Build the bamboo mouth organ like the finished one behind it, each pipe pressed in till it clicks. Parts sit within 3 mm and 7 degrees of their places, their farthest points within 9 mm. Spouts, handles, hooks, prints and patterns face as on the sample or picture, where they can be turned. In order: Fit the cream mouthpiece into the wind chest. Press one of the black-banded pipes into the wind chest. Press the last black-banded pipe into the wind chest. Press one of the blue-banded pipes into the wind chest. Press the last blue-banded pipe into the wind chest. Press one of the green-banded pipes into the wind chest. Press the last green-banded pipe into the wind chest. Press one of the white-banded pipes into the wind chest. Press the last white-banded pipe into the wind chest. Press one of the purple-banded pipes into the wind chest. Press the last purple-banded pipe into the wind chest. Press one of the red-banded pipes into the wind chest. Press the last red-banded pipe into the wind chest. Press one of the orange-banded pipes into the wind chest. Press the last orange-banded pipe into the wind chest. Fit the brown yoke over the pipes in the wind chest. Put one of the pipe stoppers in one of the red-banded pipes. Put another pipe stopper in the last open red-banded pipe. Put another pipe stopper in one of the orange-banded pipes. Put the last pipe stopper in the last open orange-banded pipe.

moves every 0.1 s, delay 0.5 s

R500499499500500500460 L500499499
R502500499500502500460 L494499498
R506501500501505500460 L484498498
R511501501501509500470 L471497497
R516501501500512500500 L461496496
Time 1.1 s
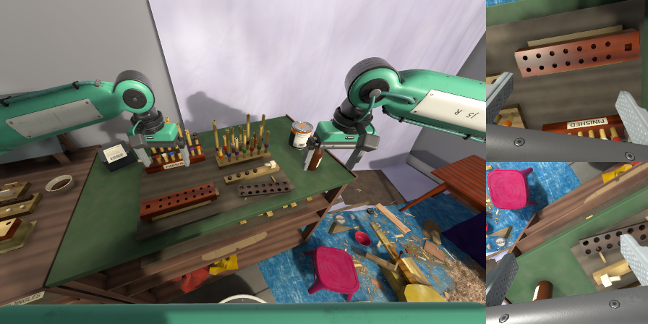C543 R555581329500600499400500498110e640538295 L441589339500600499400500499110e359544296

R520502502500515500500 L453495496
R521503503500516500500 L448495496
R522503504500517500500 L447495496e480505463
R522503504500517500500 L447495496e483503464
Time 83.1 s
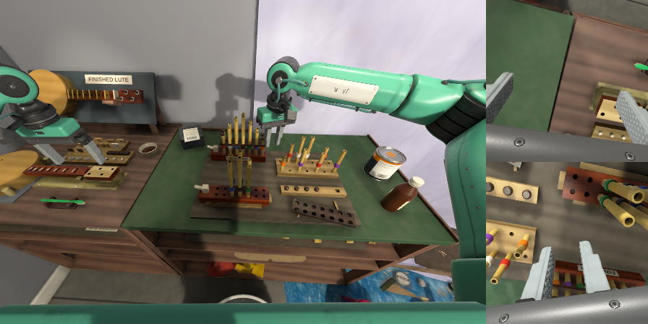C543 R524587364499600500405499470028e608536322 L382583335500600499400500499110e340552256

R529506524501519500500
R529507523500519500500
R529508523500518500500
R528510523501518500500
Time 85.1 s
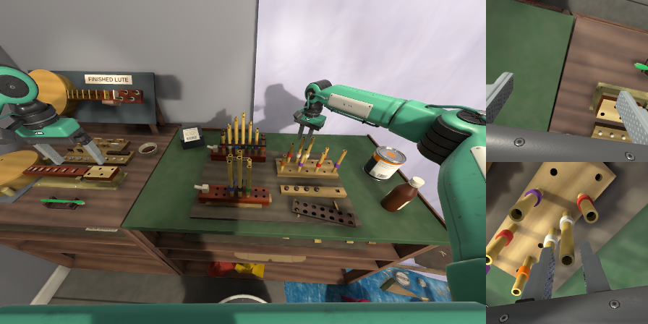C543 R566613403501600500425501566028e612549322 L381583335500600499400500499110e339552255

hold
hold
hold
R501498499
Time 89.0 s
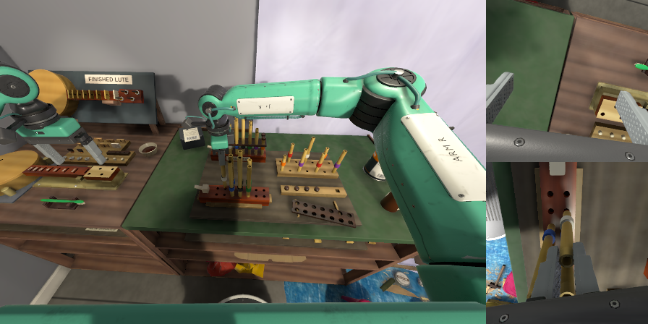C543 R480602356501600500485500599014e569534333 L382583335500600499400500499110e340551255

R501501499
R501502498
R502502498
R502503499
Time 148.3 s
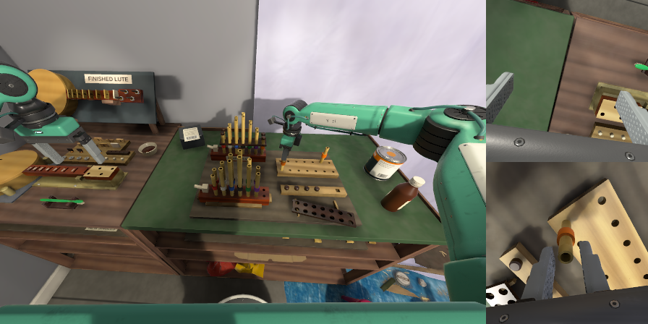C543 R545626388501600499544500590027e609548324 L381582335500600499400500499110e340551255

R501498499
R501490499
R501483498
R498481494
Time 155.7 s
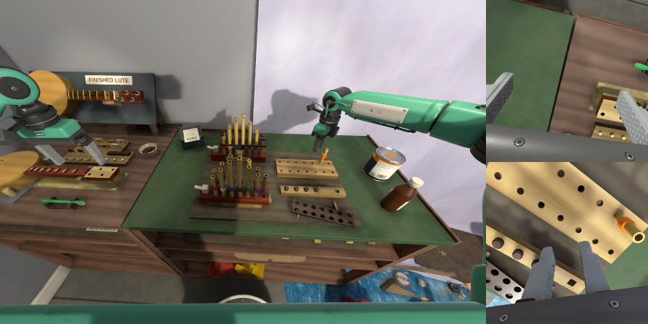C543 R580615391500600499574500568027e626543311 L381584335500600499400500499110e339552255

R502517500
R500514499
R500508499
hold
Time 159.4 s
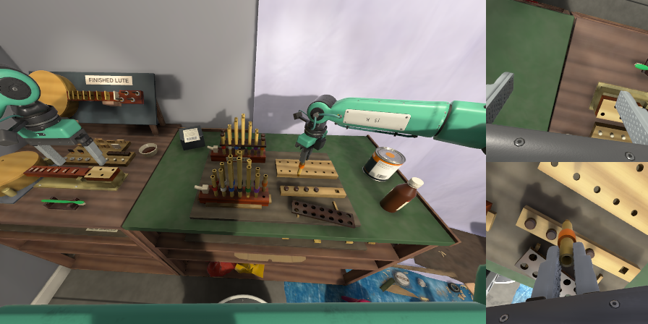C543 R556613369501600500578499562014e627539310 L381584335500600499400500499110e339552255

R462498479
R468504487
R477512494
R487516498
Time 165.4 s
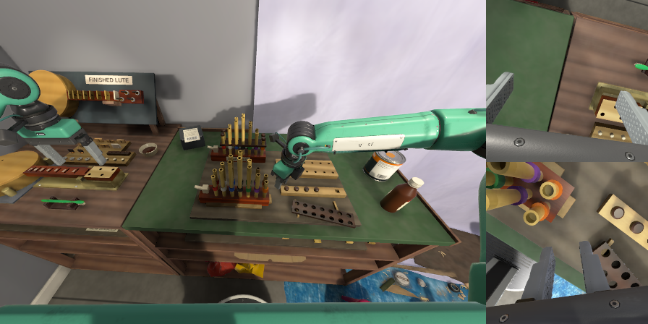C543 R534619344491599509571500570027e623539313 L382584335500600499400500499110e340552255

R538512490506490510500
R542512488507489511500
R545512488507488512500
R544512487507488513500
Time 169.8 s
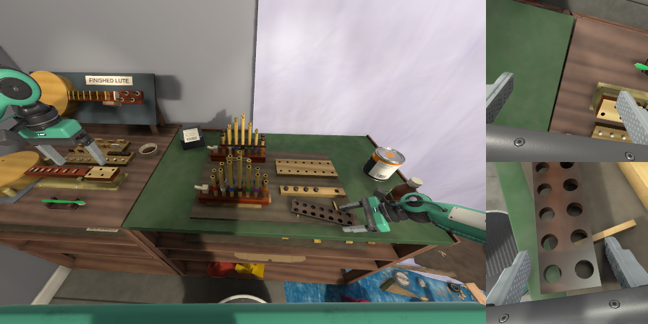C543 R594651328432571518525499597079e661560246 L381584335500600499400500499110e339552256

R500499499500500500490
R500498499500500500490
R498491499
R495482500
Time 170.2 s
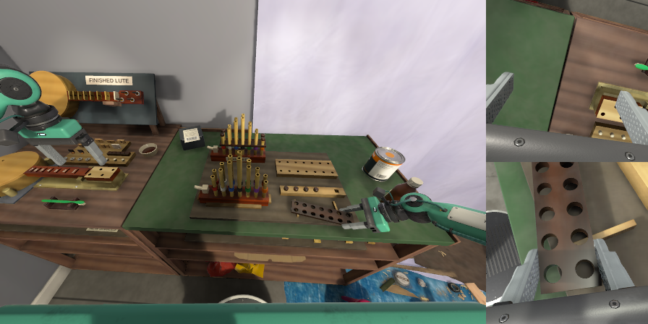C543 R594651328432571518525500597056e661560246 L381584335500600499400500499110e339552256

R488473503500499500500
R481466505500498500500
R474462507500497500500
R470458509500497501500
R468457509500497501500
R467458509500497501500e498493520 Le501500501
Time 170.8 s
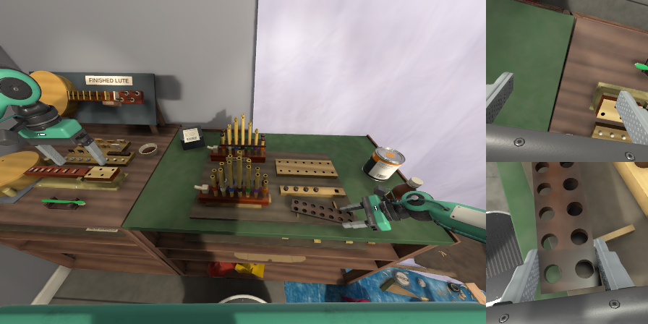C543 R593647328432572518525500597056e661560244 L381584335500600499400500499110e339552256

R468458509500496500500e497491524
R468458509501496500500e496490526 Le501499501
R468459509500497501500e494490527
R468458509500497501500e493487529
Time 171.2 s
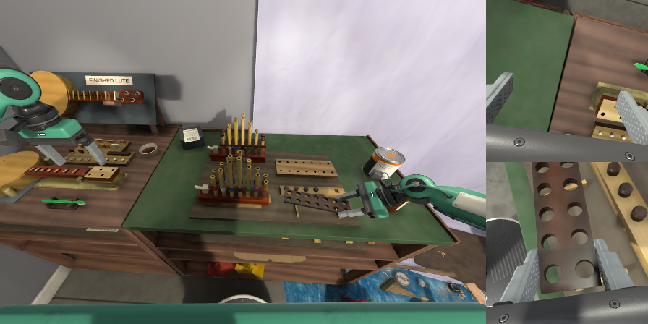C543 R583631331432572515522500598056e661559246 L381584335500600499400500499110e339552256

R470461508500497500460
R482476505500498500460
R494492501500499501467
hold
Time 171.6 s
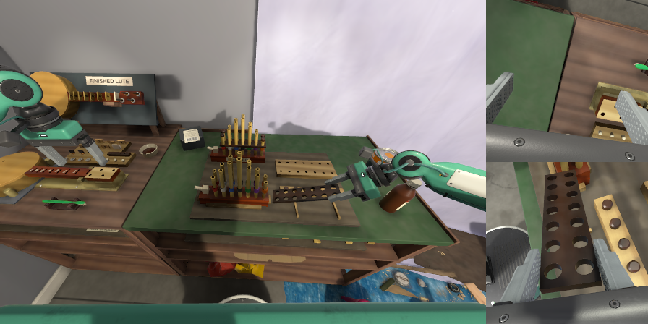C543 R568614336431572512517500599056e660556255 L381585335500600499400500499110e339552256

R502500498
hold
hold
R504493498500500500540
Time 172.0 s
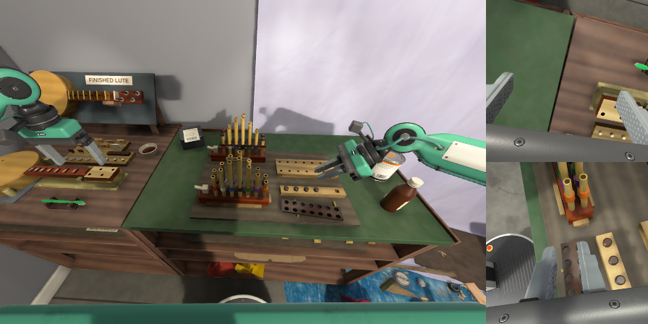C543 R557598339431572509513500599012e657550265 L382584335500600499400500499110e339552256

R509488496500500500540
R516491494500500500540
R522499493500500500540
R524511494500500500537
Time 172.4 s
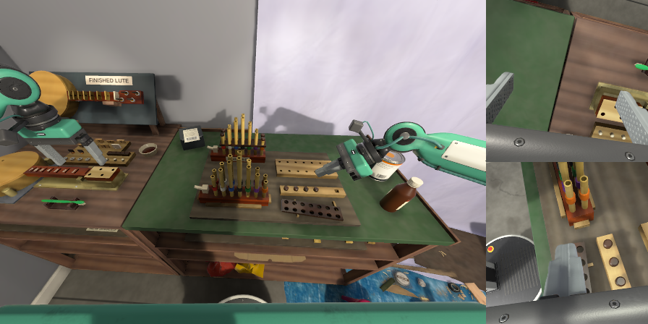C543 R557598339430571509513500599000e657551265 L381584335500600499400500499110e339552256

R521523495500501500500
R518536496
R516545496
R515550496500501499500
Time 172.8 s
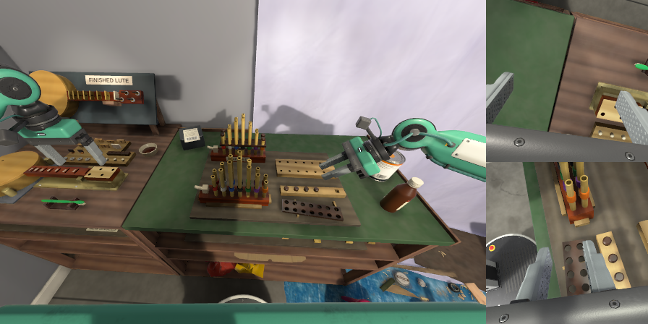C543 R561595338430571509513500599042e658551261 L381584335500600499400500499110e339552256

R514550496
R512549497
R508547497501501500500e499504511
R505541498e497503514
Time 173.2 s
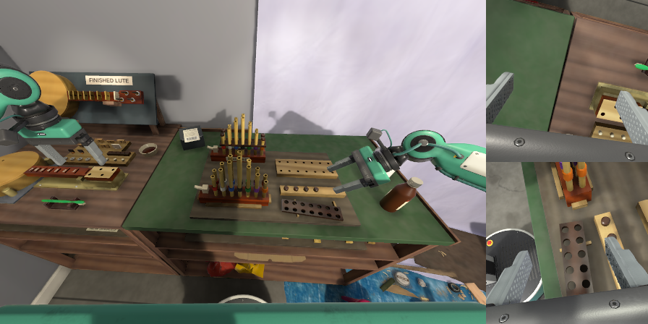C543 R570605337430571509514500599079e660555255 L381584335500600499400500499110e339552256

R503534499
R501525499
R500516499
R500508499
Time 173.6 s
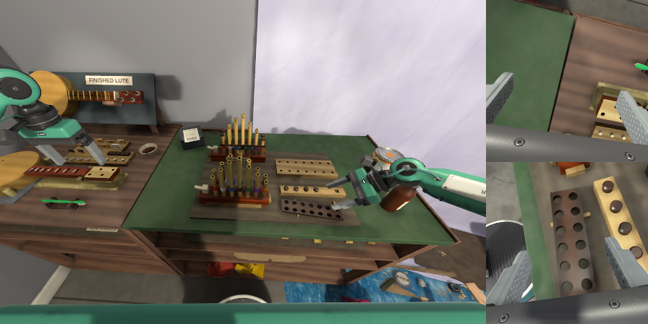C543 R576627335431571510514500599079e660558254 L381584335500600499400500499110e339552256

hold
hold
hold
hold
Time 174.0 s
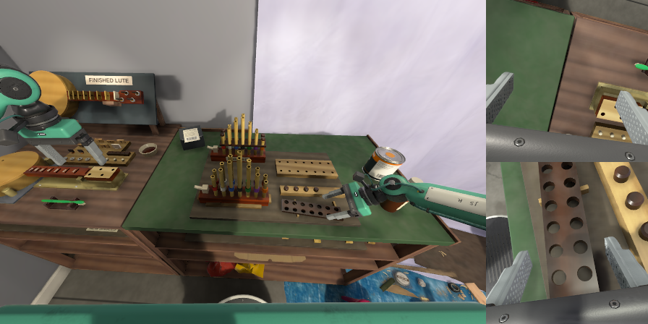C543 R577642335431571511515500599079e659560259 L381584335500600499400500499110e339552256

R500501498
R500507498
R500512499
R500512500
R499509500
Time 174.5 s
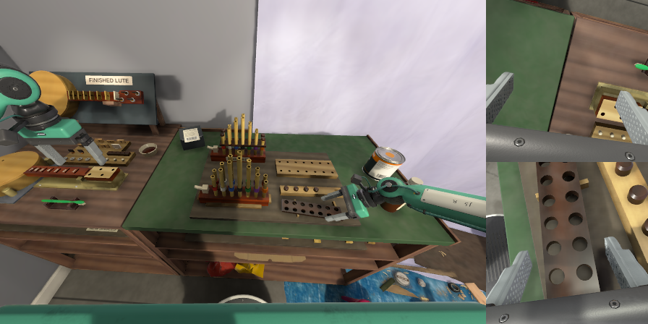C543 R577645335431571511515500599079e659560260 L381584335500600499400500499110e339552256

R500505499
hold
hold
hold
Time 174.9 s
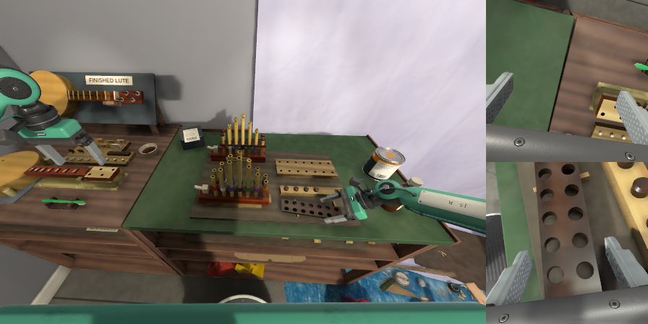C543 R577648335431571511515500599079e659561261 L381584335500600499400500499110e339552256

R500499499500500500460
R500499499500500500460
R500499499500500500460
R500499499500500500490
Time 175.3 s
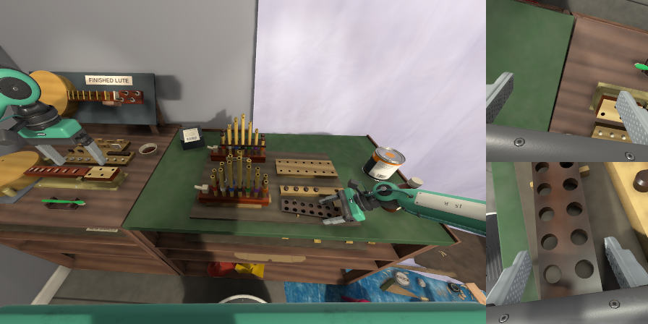C543 R577651335431571511515500599079e658562262 L381584335500600499400500499110e339552256

R500499499500500500490
R500499499500500500490
R500498499
R500490499
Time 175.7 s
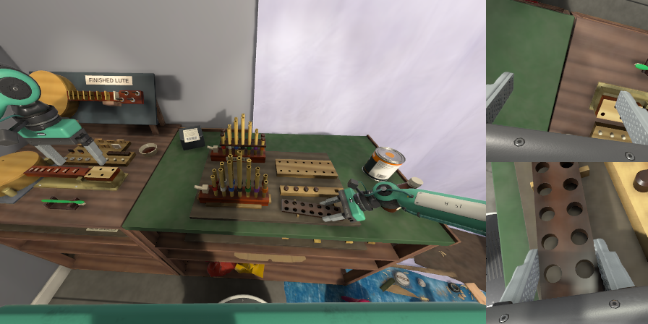C543 R577651335431571511515500599056e658562262 L381584335500600499400500499110e339552256

R500481499
R499476499
R496472499
R489466502500499500500
R482460504500498500500
R476456506500498500500e498490510
R473454507500498500500e496488515 Le501497501
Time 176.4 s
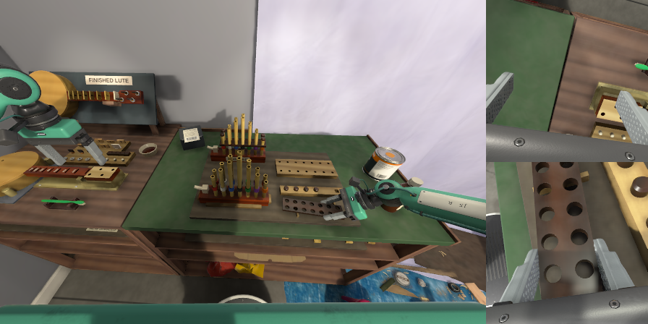C543 R577647335431571511515500599056e659561260 L381584335500600499400500499110e339552256

R471454507500498501500e495488518
R470455507500498501500e493488522
R469455507500498500500
R469456507500498500500
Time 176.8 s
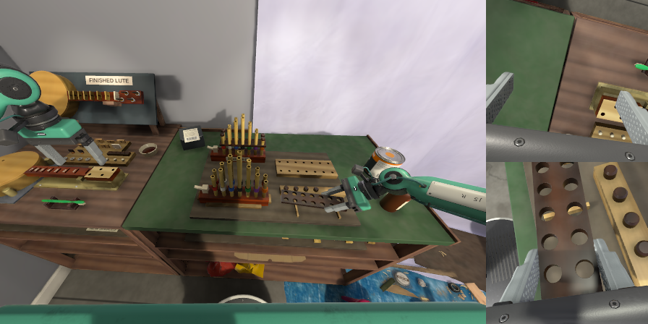C543 R573632336431572510514500599056e659558259 L381584335500600499400500499110e339552256

R470458507500498501500
R472460507501498501500
R477466505e489483520
R479473504500498500500
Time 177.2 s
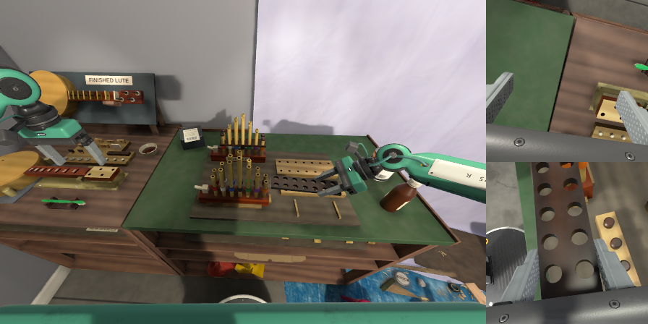C543 R561613340431572508511500599056e657553265 L381584335500600499400500499110e339552256

R473479505
R465484507500499501500
R456488509500498501500
R451491509e470483540
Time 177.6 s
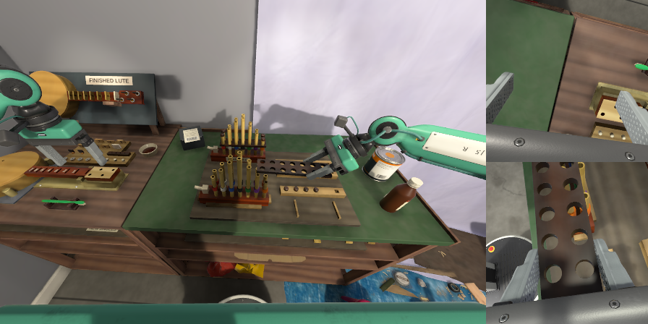C543 R548595343431572506508500600056e653547275 L381584335500600499400500499110e339552256

R451495509501498500500
R455498508
R463502506
R473505504500500501500
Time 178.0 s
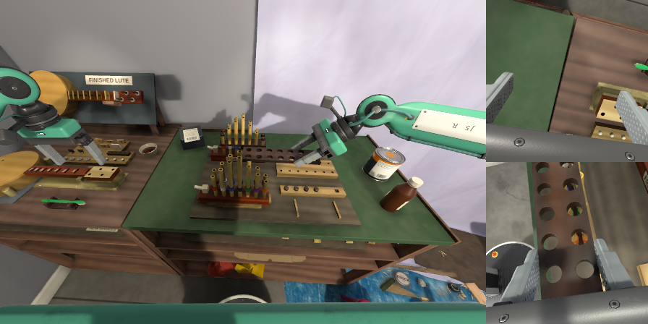C543 R535585346430572504506500600056e647540286 L381583335500600499400500499110e339552256

R485509502
R494511500
R499507499
hold
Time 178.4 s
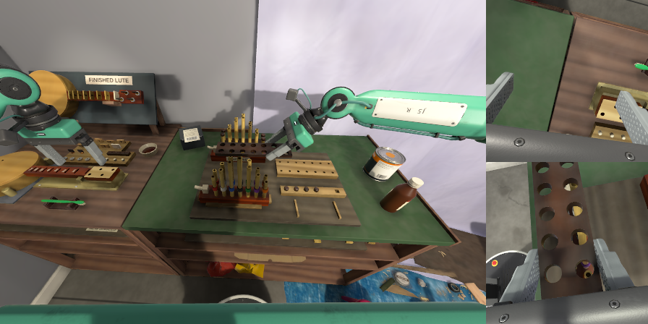C543 R514583350431572502503500600056e633534302 L381584335500600499400500499110e339552255

hold
hold
hold
R502499499
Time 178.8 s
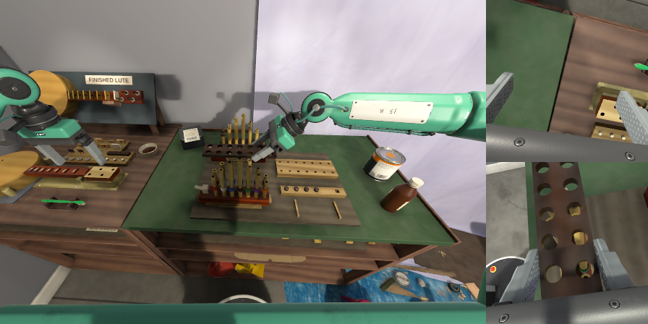C543 R506587351430572502503500600056e627534308 L382584335500600499400500499110e339552255

R503499499
hold
R502499498
hold
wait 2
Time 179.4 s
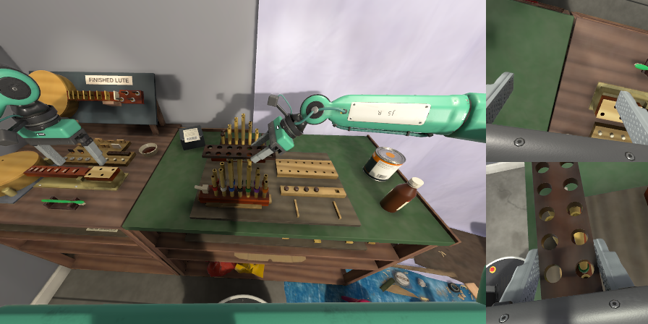C543 R506588351430571502503500600056e627534309 L381584335500600499400500499110e339552255

Re498497501
R500501498
R500503498
R501505499
R502505499
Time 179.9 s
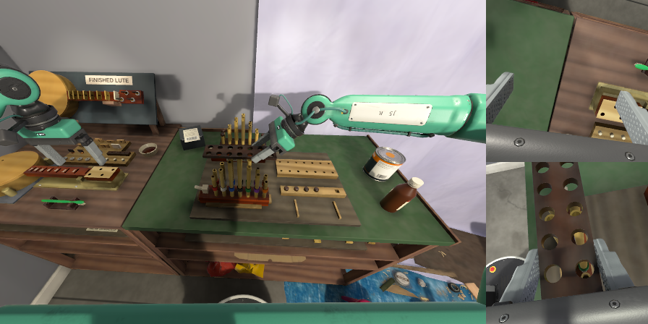C543 R506588351430571502503500600056e627534308 L381584335500600499400500499110e339552255

R501505499
R501505499
R501505499
R501505498
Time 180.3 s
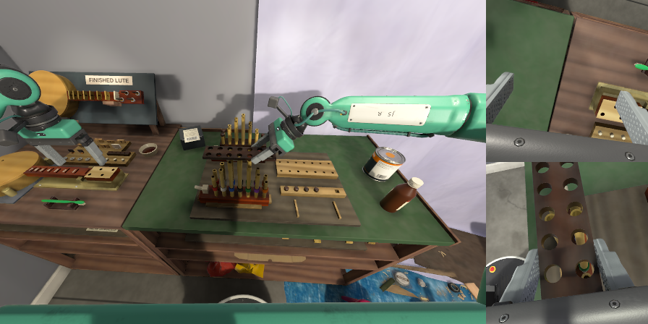C543 R506589351430572502503500600056e627534308 L381584335500600499400500499110e339552255

R501505498
R501504499
R501504499
R501505499
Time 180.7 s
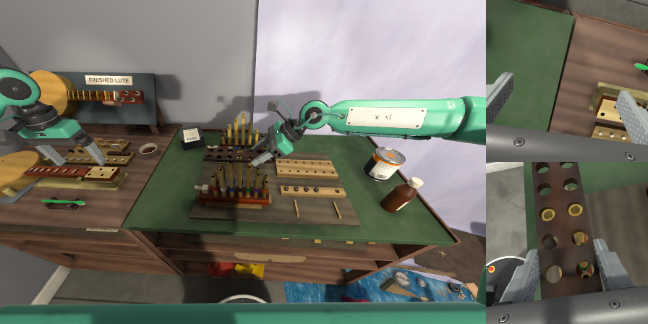C543 R506592351430571502503500600056e627535309 L381584335500600499400500499110e339552255

R501505499
R501504499
R501505499
R501505498
